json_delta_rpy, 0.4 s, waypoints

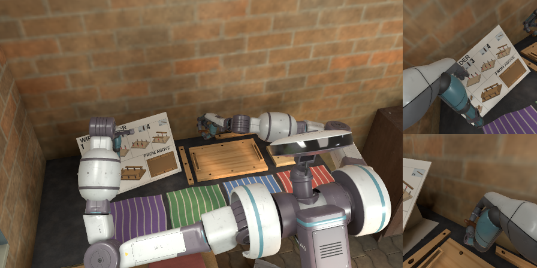R 808 205 105, 21 52 -83, 90 23 37, 4, tips 24 40 133, 27 74 135, 9 54 81. L 593 613 247, 0 0 -100, -100 0 0, 119, tips 21 14 152, 30 -130 154, 6 -130 154. Base. Camera -582 509 1261, 76 -17 -63, -22 -97 -1

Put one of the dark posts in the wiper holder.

{"right": {"position": {"x": -4.4, "y": 0.1, "z": 3.7}, "rotation": {"roll": 12.1, "pitch": 1.1, "yaw": -9.4}, "grip": 0.00, "thumb": {"thumb_x": -0.2, "thumb_y": 2.5, "thumb_z": -0.8}, "index": {"index_x": 0.0, "index_y": -2.9, "index_z": -1.1}, "middle": {"middle_x": 0.0, "middle_y": 0.0, "middle_z": -0.1}}, "left": {"position": {"x": -0.1, "y": 0.1, "z": -0.1}}}
